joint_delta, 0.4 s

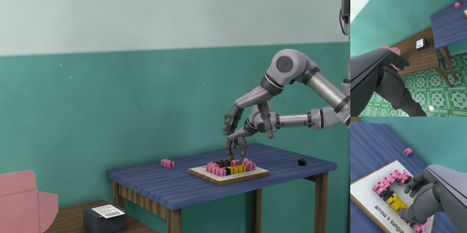R joints -2 -4 87 -30 -55 44, 464 -305 82, 2 -2 -100, 82 -57 3, 34, tips 15 22 124, 23 71 126, 5 71 125, -11 40 66, -27 37 59. L joints -7 23 140 26 -91 2, 393 287 310, 2 2 -100, -95 32 -1, 96, tips 15 12 123, 26 -105 124, 5 -106 125, -16 -106 122, -40 -102 103. Torso joints 728. Base. Camera 348 1734 611, 17 -97 -18, -98 -17 -1

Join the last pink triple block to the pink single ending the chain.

R552482421363330842499t500500500i500500500m500501500r500500500l500500500 B500500500
